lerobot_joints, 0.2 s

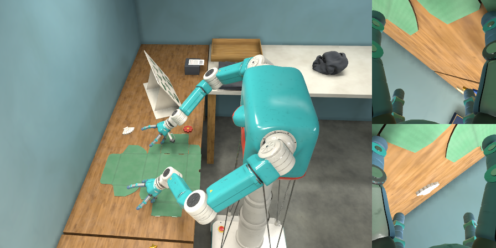R joints 45 40 -72 82 8 -47 80, 589 -243 884, 74 1 -67, 67 2 74, 126, tips 0 -71 124, 72 0 123, 0 72 123, -72 0 123. L joints 52 30 -81 79 8 -57 92, 579 153 884, 74 1 -67, -67 -2 -74, 126, tips 0 72 124, 73 0 123, 0 -73 123, -73 0 123. Torso joints 594. Base. Camera 249 984 2102, 9 -74 -67, -100 -8 -4
{"right_j1.pos": 44.5, "right_j2.pos": 40.5, "right_j3.pos": -71.8, "right_j4.pos": 81.8, "right_j5.pos": 8.3, "right_j6.pos": -47.0, "right_j7.pos": 80.2, "right_grip.pos": 100, "right_thumb_x.pos": 0.0, "right_thumb_y.pos": -71.0, "right_thumb_z.pos": 124.2, "right_index_x.pos": 72.4, "right_index_y.pos": 0.0, "right_index_z.pos": 123.3, "right_middle_x.pos": 0.0, "right_middle_y.pos": 72.4, "right_middle_z.pos": 123.3, "right_ring_x.pos": -72.4, "right_ring_y.pos": 0.0, "right_ring_z.pos": 123.3, "left_j1.pos": 51.7, "left_j2.pos": 29.8, "left_j3.pos": -80.5, "left_j4.pos": 79.3, "left_j5.pos": 7.6, "left_j6.pos": -56.7, "left_j7.pos": 91.7, "left_grip.pos": 100, "left_thumb_x.pos": 0.0, "left_thumb_y.pos": 71.8, "left_thumb_z.pos": 123.8, "left_index_x.pos": 72.8, "left_index_y.pos": 0.0, "left_index_z.pos": 123.1, "left_middle_x.pos": 0.0, "left_middle_y.pos": -72.8, "left_middle_z.pos": 123.1, "left_ring_x.pos": -72.8, "left_ring_y.pos": 0.0, "left_ring_z.pos": 123.1, "t1.pos": 594.3, "forward.pos": 0.0, "left.pos": 0.0, "turn_left.pos": 0.0}

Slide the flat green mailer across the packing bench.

{"right_j1.pos": 42.0, "right_j2.pos": 41.7, "right_j3.pos": -71.8, "right_j4.pos": 87.9, "right_j5.pos": 4.9, "right_j6.pos": -51.1, "right_j7.pos": 83.2, "right_grip.pos": 100, "right_thumb_x.pos": 0.0, "right_thumb_y.pos": -75.3, "right_thumb_z.pos": 122.6, "right_index_x.pos": 72.3, "right_index_y.pos": 0.0, "right_index_z.pos": 123.3, "right_middle_x.pos": 0.0, "right_middle_y.pos": 72.3, "right_middle_z.pos": 123.3, "right_ring_x.pos": -72.3, "right_ring_y.pos": 0.0, "right_ring_z.pos": 123.3, "left_j1.pos": 50.3, "left_j2.pos": 32.8, "left_j3.pos": -82.1, "left_j4.pos": 85.9, "left_j5.pos": 5.4, "left_j6.pos": -59.8, "left_j7.pos": 94.5, "left_grip.pos": 100, "left_thumb_x.pos": 0.0, "left_thumb_y.pos": 75.9, "left_thumb_z.pos": 122.1, "left_index_x.pos": 72.8, "left_index_y.pos": 0.0, "left_index_z.pos": 123.1, "left_middle_x.pos": 0.0, "left_middle_y.pos": -72.8, "left_middle_z.pos": 123.1, "left_ring_x.pos": -72.8, "left_ring_y.pos": 0.0, "left_ring_z.pos": 123.1, "t1.pos": 594.9, "forward.pos": 0.0, "left.pos": 0.0, "turn_left.pos": 0.0}
